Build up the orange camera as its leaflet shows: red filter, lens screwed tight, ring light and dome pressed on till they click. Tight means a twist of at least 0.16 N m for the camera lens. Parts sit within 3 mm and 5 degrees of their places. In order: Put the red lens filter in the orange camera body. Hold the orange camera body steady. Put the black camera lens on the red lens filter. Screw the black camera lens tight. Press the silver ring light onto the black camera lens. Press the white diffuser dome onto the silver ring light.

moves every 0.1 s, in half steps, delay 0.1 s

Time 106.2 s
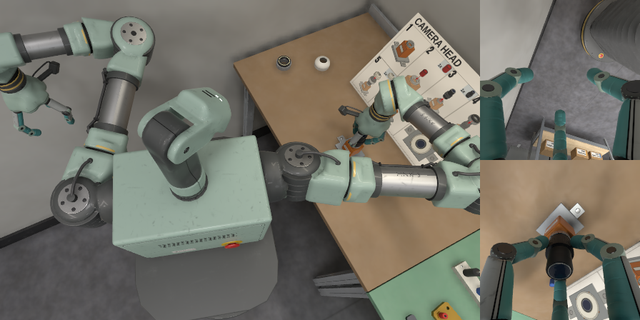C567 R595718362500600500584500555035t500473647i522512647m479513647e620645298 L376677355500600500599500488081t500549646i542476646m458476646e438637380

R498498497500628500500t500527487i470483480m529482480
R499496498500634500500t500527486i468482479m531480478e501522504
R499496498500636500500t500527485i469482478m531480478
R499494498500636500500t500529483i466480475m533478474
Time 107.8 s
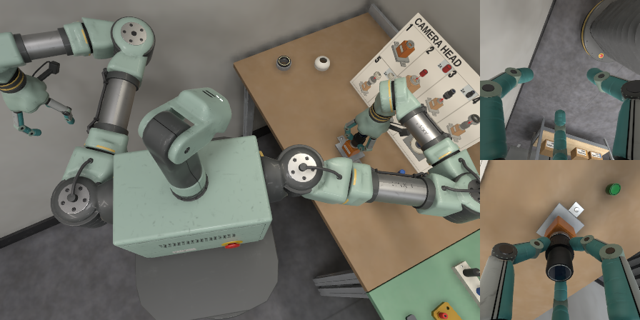C567 R595718362500600500408500460031t500477646i519512646m480513646e620661296 L376677355500600500599501488081t500549646i542476646m458476646e438637380

R500494500500636500500e496528508
R500494500500636500500
R500494500502636499500e495534507
R500494500502636499500
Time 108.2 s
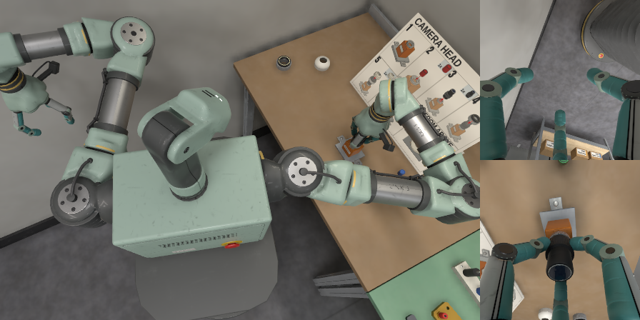C567 R595718362500600500409500541031t500477646i520512646m480513646e619666296 L376677355500600500599501488081t500549646i542476646m458476646e438637380

R500494500500636500500e495534509
R500494500500636500500m535474470
R502494499500636500500e493536511
R502494499500634500500
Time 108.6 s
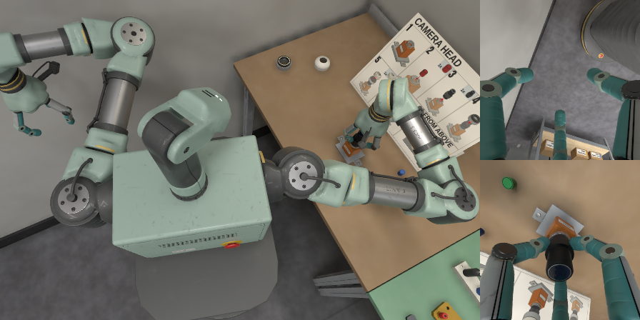C567 R595718362500600500469500595030t500476646i520511646m481513646e618672297 L376677355500600500599500488081t500549646i542476646m458476646e438637380

R500494497500624500500
R500494497502610499500e486552514
R500494497502592499500
R500494497500558500500
